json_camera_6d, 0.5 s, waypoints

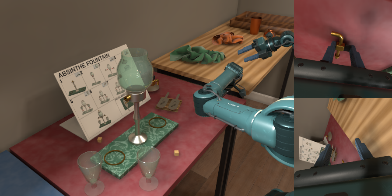R 487 -213 1364, -75 28 60, 66 45 61, 62. L 315 31 1287, -26 70 66, -61 41 -68, 37. Base. Camera 709, -1 -86 -51
{"right": {"position": [0.487, -0.213, 1.364], "rotation": [0.097, -0.846, 0.524, 0.656, 0.450, 0.606], "gripper": 0.062}, "left": {"position": [0.315, 0.031, 1.287], "rotation": [0.752, 0.576, -0.320, -0.606, 0.415, -0.678], "gripper": 0.037}, "base": [0.000, 0.000, 0.000]}

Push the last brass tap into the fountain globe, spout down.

{"right": {"position": [0.487, -0.213, 1.364], "rotation": [0.097, -0.846, 0.523, 0.656, 0.450, 0.606], "gripper": 0.062}, "left": {"position": [0.292, -0.008, 1.249], "rotation": [0.958, 0.283, -0.042, -0.261, 0.809, -0.527], "gripper": 0.000}, "base": [0.000, 0.000, 0.000]}
